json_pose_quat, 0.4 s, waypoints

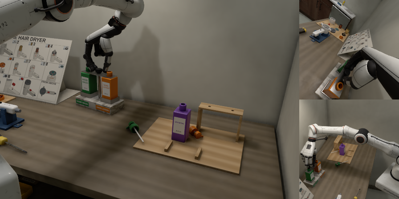R 699 371 1000, 0 1 -100, -37 93 1, 34, tips 21 39 177, 34 94 178, 9 95 178, -14 57 93, -31 55 85. Base. Camera 61 -552 1306, 67 65 -37, 71 -71 4
{"arm": {"position": [0.699, 0.371, 1.000], "rotation": [0.001, -0.190, 0.982, 0.003], "gripper": 0.034, "thumb": [0.021, 0.039, 0.177], "index": [0.034, 0.094, 0.178], "middle": [0.009, 0.095, 0.178], "ring": [-0.014, 0.057, 0.093], "little": [-0.031, 0.055, 0.085]}, "base": [0.000, 0.000, 0.000]}

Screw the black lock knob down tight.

{"arm": {"position": [0.698, 0.371, 1.000], "rotation": [-0.001, -0.186, 0.983, 0.002], "gripper": 0.023, "thumb": [0.022, 0.045, 0.177], "index": [0.034, 0.088, 0.178], "middle": [0.009, 0.090, 0.178], "little": [-0.030, 0.055, 0.085]}}
